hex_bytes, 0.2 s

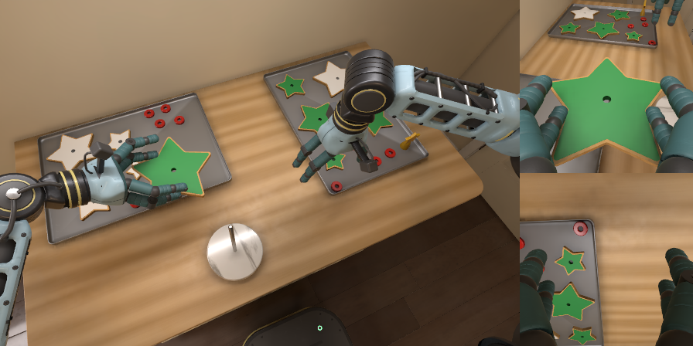R 164 521 296, 0 100 0, -93 0 -37, 112, tips 19 -66 131, 19 66 131, -19 66 131, -19 -66 131. L -166 495 256, 75 46 48, 54 0 -84, 105, tips 19 60 131, 19 -61 131, -19 -51 133, -19 52 133. Base. Camera 668, 3 89 45, 100 -4 0

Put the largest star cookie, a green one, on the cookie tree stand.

8008008008008008000008008008008008008008008008008008008009019AA6B073183186C0F5800800800800800800800800800800800800800800800
